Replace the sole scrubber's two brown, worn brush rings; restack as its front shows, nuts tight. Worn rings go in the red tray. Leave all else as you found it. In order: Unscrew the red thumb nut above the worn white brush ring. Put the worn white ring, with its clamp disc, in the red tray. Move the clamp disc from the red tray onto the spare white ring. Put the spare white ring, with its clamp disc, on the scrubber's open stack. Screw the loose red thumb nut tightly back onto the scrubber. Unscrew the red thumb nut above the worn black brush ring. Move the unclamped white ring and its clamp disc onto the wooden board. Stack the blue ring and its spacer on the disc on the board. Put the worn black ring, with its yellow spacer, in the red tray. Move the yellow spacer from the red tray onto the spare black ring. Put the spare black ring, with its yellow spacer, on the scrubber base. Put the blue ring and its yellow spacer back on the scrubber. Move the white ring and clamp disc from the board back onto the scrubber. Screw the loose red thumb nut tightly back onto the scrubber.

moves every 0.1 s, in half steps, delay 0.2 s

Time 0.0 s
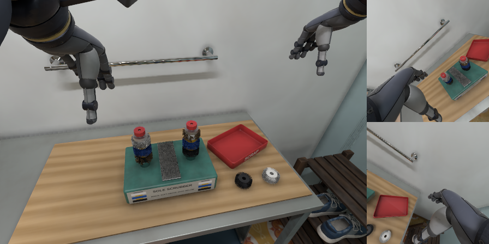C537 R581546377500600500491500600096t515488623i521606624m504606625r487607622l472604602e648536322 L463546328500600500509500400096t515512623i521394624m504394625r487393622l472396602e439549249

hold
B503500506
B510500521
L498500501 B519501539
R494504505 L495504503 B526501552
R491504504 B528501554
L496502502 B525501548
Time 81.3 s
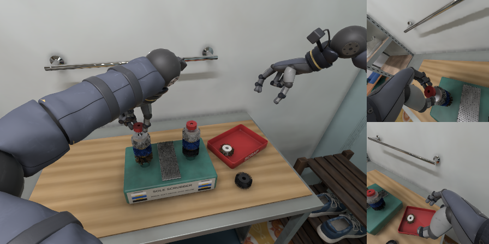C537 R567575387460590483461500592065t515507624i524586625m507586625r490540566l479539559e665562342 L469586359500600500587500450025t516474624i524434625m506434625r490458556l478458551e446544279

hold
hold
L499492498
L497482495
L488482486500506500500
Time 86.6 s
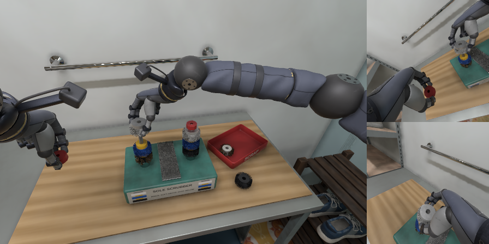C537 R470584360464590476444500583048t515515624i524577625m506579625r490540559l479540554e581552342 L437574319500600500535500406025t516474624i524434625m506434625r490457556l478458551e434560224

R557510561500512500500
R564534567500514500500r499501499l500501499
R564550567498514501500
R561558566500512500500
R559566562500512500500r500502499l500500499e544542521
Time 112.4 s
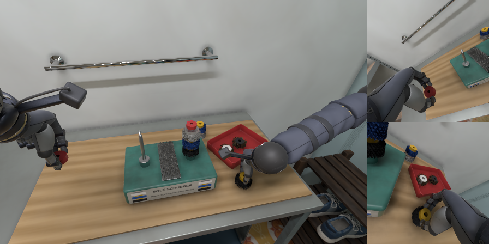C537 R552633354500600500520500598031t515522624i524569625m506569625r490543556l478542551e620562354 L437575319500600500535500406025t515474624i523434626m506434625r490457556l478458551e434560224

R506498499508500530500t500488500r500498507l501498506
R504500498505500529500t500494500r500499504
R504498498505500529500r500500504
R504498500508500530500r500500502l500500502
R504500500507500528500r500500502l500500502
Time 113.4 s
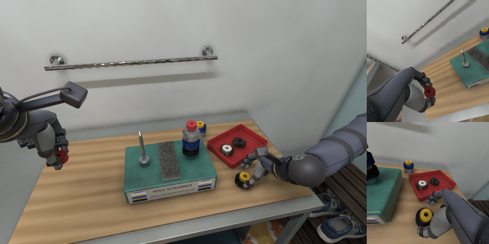C537 R552633354458590508520500598064t515507625i524586625m506587625r490541565l479539559e640570352 L437574319500600500535500406025t515474624i523434626m506434625r490457556l478458551e434560224

R502516499
hold
R500502500
hold
hold
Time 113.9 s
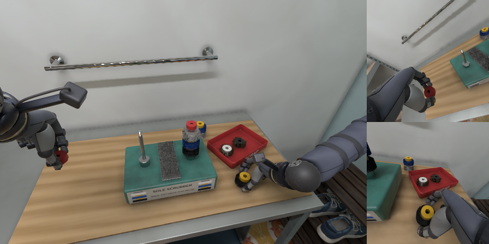C537 R552638354458590508520500598064t515507625i524586625m506587625r490540566l479539559e639573352 L437575319500600500535500406025t515474624i523434626m506434625r490457556l478458551e434560224

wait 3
Rt500508500i500492500m501492500
Rt500512500i500488500m501488500
Rm500489500
Rt500503500i499500500m500499500
Rt501508499i499500500m500499499r500500498l500500498
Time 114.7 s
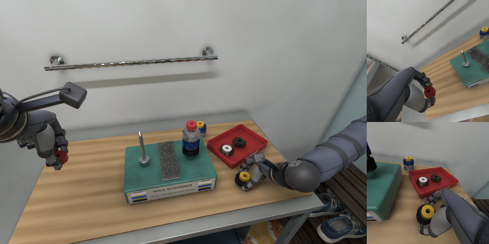C537 R552638354458590508520500598051t515513625i524578626m507579625r490540566l479539559e639573352 L437575319500600500535500406025t515474624i523434626m506434625r490457556l478458551e434560224

Rt501514498i499497499m500496498r500500497
R500494500i500495499m500494498l501500497
R500484500t500514498i500491499m500490498r500500497
R499466498r500500497l501501498
R496444497l501501498
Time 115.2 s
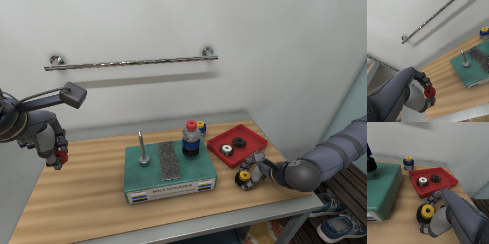C537 R552637354458590508520500598049t515515624i523579625m506580625r490540563l479539557e639573352 L437575319500600500535500406025t515474624i523434626m506434625r490457556l478458551e434560224

R484428495500496500500m499492499r500500497l500500498
R466418490500488500500t501515498l500500498
R452416484500480500500r500500497l500500498e478444504
R445416483500478500500e468442502
R440416483500478500500
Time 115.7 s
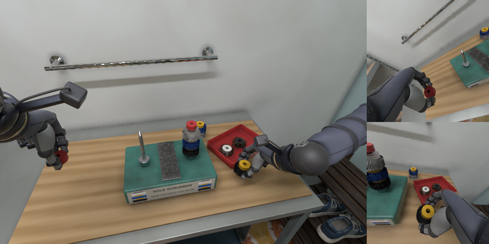C537 R547620352457590506514500599049t515515624i524578625m506579625r491540559l479540553e638564353 L437575319500600500535500406025t515474624i523434626m506434625r490457556l478458551e434560224

R439418481500478500500m500492498r499501499l500501499
R437420484499476503500
R430424490499476503500
R424430495500476500500r500501499l500501499
R418440500500476500500
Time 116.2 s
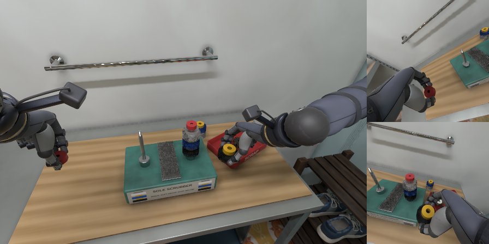C537 R532600347457590498495500600049t515515624i524578625m506579625r490541557l479541552e629550353 L437575319500600500535500406025t515474624i523434626m506434625r490457556l478458551e434559224

R411452510501476502500
R406462517501476502500r500502499
R403472525500476500500
R401482531501476502500
R402488532501478502500
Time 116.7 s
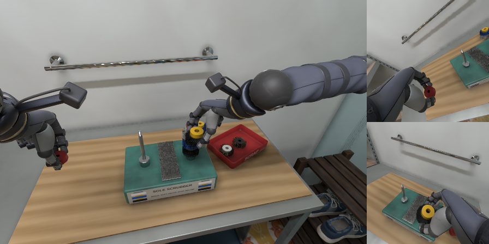C537 R509585348459590488472501596049t515515624i524578625m506579625r490542556l478542551e614544351 L437575319500600500535500406025t515474624i523434626m506434625r490457556l478458551e434559224

R402490532501480502500
R404492531501480502500
R410492531501480502500 Li500508497m500505498
R426496525501484502500
R445502520501488502500
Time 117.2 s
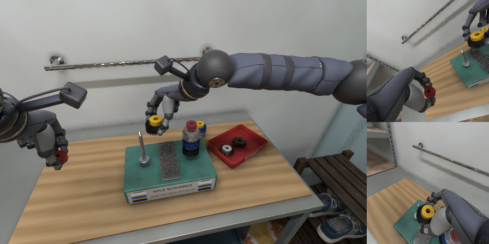C537 R480581356463590478451501587049t515515624i524578625m506579625r490543556l478542551e593547347 L437575319500600500535500406025t515474624i523434626m506434625r490457556l478458551e434559224

R469510513
R487518506500498500500
R499516503
hold
R500502500
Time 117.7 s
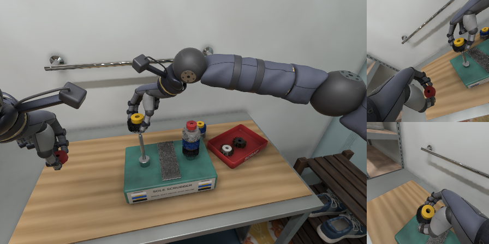C537 R469583359465590475444501583049t515515624i524578625m506579625r490543556l478542551e580550341 L437575319500600500535500406024t515474624i525435625m506434625r490457556l478458551e434559224

hold
hold
Lt503487497
hold
hold
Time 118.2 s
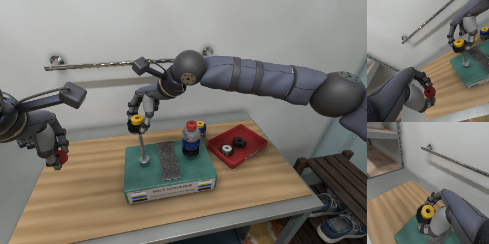C537 R469583359464590475444501583049t515515624i524578625m506579625r490543556l478542551e580551341 L437575319500600500535500406024t515474624i525435625m506434625r490457556l478458551e434559224

R502508499
R503518496
R502526499 Lt501491498i498505499m500503500
R500528500
R500532500
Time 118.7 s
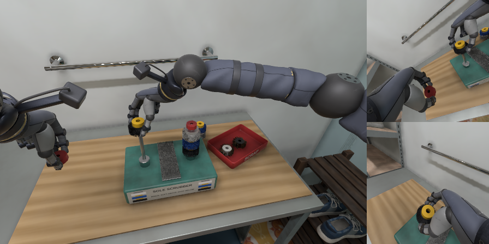C537 R469586359465590475444501583049t515515624i524578625m506579625r490543556l478542551e581552342 L437575319500600500535500406025t517474624i525434625m506435625r490457556l478458551e434559224

R502534499 Lt500491498i499506498
R502538499
R502546499
R500560500
R499566498
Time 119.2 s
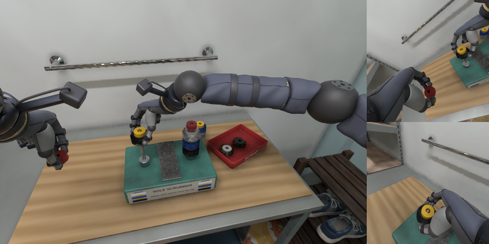C537 R469594359464590475444501583049t514515624i524578625m506579625r490543556l478542551e581556343 L437575319500600500535500406025t516474624i524434625m506434626r490457556l478458551e434559224

R501564497 Lt501490498i499507499m500504498
R502556499
R499542498 Lt500489497m500505498
R499528498
Li499507498
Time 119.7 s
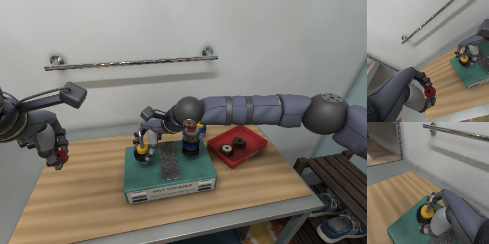C537 R469612359464590475444501583049t514515624i524578625m506579625r490543556l478542551e581565343 L437575319500600500535500406025t516474624i524434626m506434626r490457556l478458551e434559224

Lt501488497
R502500499
hold
Lt501487497
hold
Lm500505498
Li499508498
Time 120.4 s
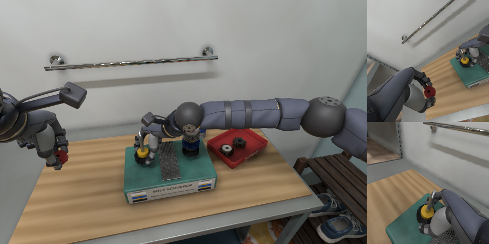C537 R469614359464590475444501583049t514515624i524578625m506579625r490543556l478542551e581567343 L437575319500600500535500406025t515474624i524434625m506434626r490457556l478458551e434559224

Rt501511499i499494499m500494499
Rt500504500i500498500m500498500
R499498498t500499500i500501500m500501500
Rt500498500i500502500m500502500
R502496499t500497500i500503500m500503500
R506490504t500496500i500504500m500504500
R513480509t501494500i500506500m500506500r500498504l500498504
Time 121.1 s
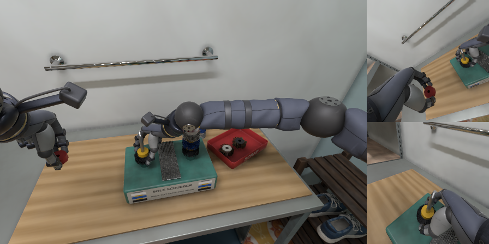C537 R469614359464590475444501583053t514513624i524580625m506581625r490543556l478542551e581566343 L437575319500600500535500406025t515474624i524434625m506435625r490457556l478458551e434559224

R523468524500502500500m500504500r500499504l500499503
R532460542500504500500r500498507l501498506
R539462566500508500500
R538468582500512500500r500500504l500500503
R539472592500516500500r500500502l500500502
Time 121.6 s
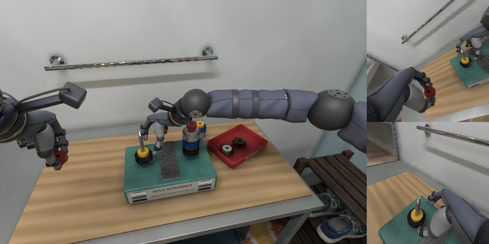C537 R474608364464590476445500584065t515507624i524586625m506587625r490541560l478540555e585563345 L437575319500600500535500406025t515474624i524434625m506435625r490457556l478458551e434559224

R541474593500516500500r500500502l500500502
R548484590500516500500
R557496585500516500500
R567510578500518500500r500499501
R575522570501518502500t500501500
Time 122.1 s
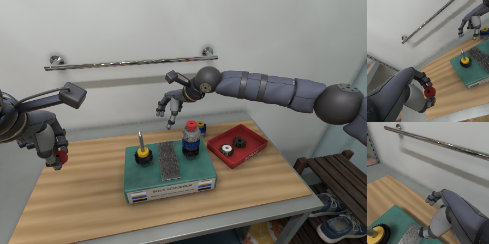C537 R486601390461590481458501591065t515506624i524586625m506587625r490541565l479539559e590561347 L437575319500600500535500406025t515474624i524434625m506435625r490457556l478458551e434559224

R578534560503516501500
R581542552502514499500 Lt502486497
R580546545499514498500
R577546543500514500500
R561540534500512500500
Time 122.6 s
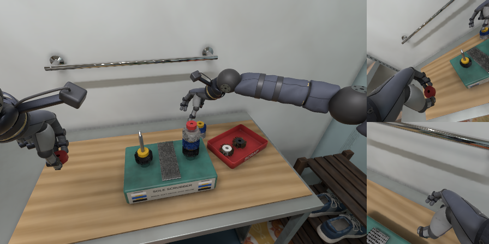C537 R506609408458590488473500596064t515507624i524586625m506587625r490540566l479539559e603564352 L437575319500600500535500406025t516474624i524434625m506434625r490457556l478458551e434559224

R545536525500510500500
R524530513
R508524503
R503514501
R500504500
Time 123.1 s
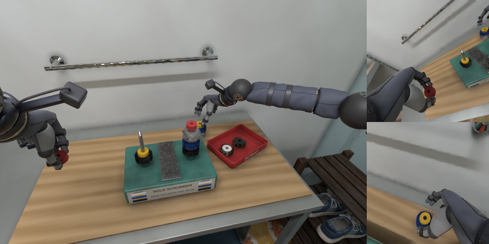C537 R519619416457590491481500598064t515507624i524586625m506587625r490540566l479539559e613569353 L437575319500600500535500406025t516474624i524434626m506434625r490457556l478458551e434559224

R500500500
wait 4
R500508500
R500520500
R500534500
R500540500
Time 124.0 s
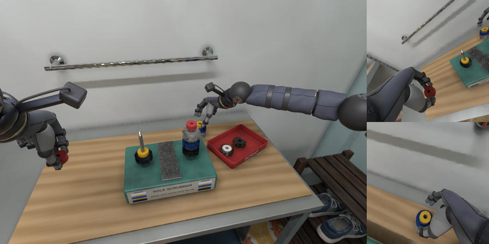C537 R519621416457590492481500598064t515507624i524586625m506587625r490540566l479539559e613570353 L437575319500600500535500406025t516474624i524434626m506434625r490457556l478458551e434559224

R499536498
R499524498
R502512499
R502504499
hold
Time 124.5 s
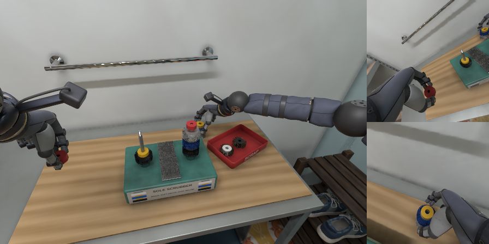C537 R518630416458590491481500598064t515507624i524586625m506587625r490540566l479539559e612574353 L437575319500600500535500406025t516474624i524434626m506434625r490457556l478458551e434559224

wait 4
Rt500508500i500492500m500492500
Rt500512500i500488500m500488500
Rt500501500i500497500m500496500
Rt500505500i500499500m500498500r500500499
Rt501510499i499498500m500497499r500500497l500500498
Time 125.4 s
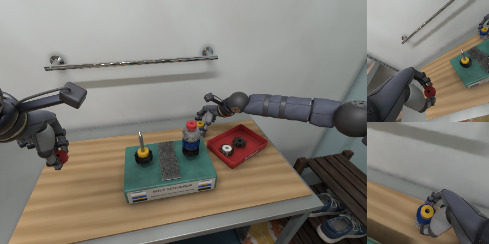C537 R519630416457590492481500598050t515514625i524578626m506579626r490540566l479539559e612575353 L437575319500600500535500406025t516474624i524434626m506434625r490457556l478458551e434559224

Rt501516498i499493499m500494498l501500497
R500494500t501513498m500493498r500500497
R500484500t501514498i500491499m500491498r500500497l501501498
R496464497r500500497l500500498
R494442492t500514498i499492499r500500497l500500498
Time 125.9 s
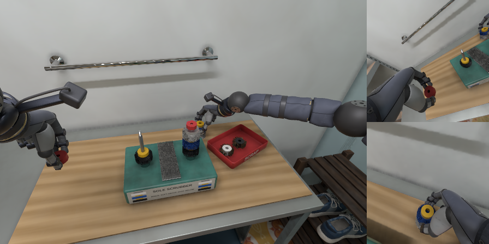C537 R519629416457590492481500598048t515516624i524579625m506579625r490540563l479539557e612575353 L437575319500600500535500406025t516474624i524434626m506434625r490457556l478458551e434559224

R481432480500496500500i499493499r500500497l500500498
R465434459500490500500
R448440443500488500500r500501498l500501498
R440444436500486500500
R438446432499484498500
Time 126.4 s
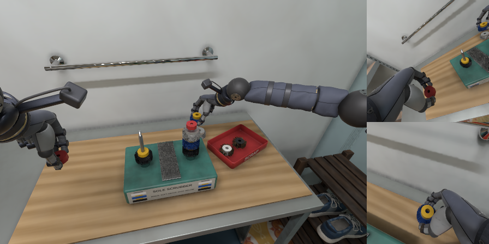C537 R513614409458590490476500597048t515515624i524578625m506579625r491540559l479540554e612567353 L437575319500600500535500406025t516474624i524434626m506434625r490457556l478458551e434559224

R438446432500484500500t501515498r499501499l500501498
R438446432500486500500
R440446432498486501500
R438444432498486501500m500492499r500501499
R438446432500486500500
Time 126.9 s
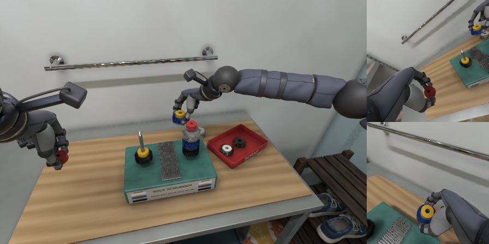C537 R496599390460590484463500593048t515515624i524578625m506579625r490541557l478542551e604559352 L437575319500600500535500406025t516474624i524434626m506434625r490457556l478458551e434559224

R438446432500484500500
R437450431500484500500
R438456432500486500500
R439464434500488500500
R449476445501490502500
